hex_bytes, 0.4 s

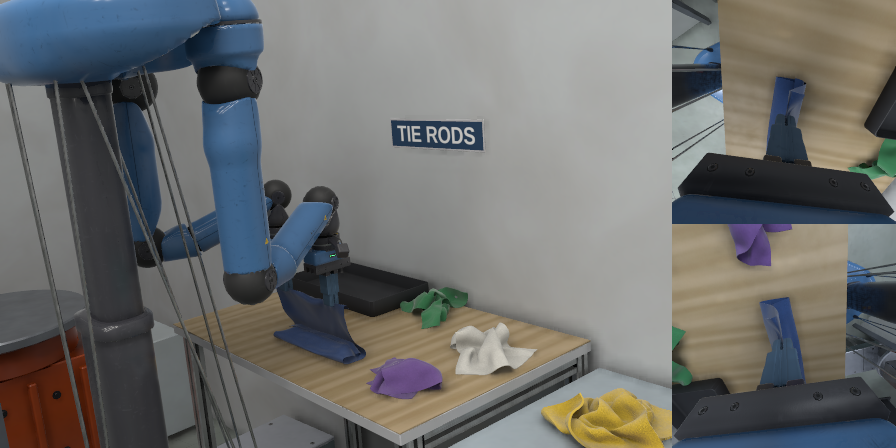R -63 544 1683, 1 100 0, -80 0 -60, 2. L -174 543 1825, 0 100 0, 80 0 60, 2. Base. Camera 1544, -2 22 98, 100 9 0

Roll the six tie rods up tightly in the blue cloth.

80091B898800800800F457FC6E289F800800800F45800800800
